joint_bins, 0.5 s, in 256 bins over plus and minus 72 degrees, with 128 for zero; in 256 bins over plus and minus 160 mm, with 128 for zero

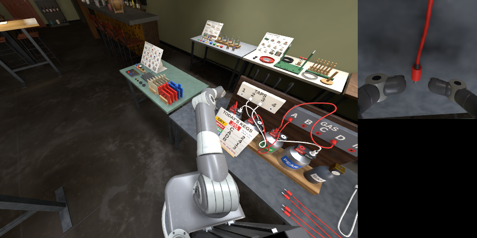R joints 7 78 -43 56 -93 -65 32, 780 -291 809, 28 9 -95, -31 95 0, 29, tips 0 -27 158, 30 124 157, 0 25 160, -30 125 157. Torso joints 805. Base. Camera 14 142 1670, 62 -12 -77, -19 -98 0

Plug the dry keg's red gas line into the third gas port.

130 139 126 111 123 125 146 48 128 128 128 128 128 128 128 128 128 128 128 128 128 128 128 128
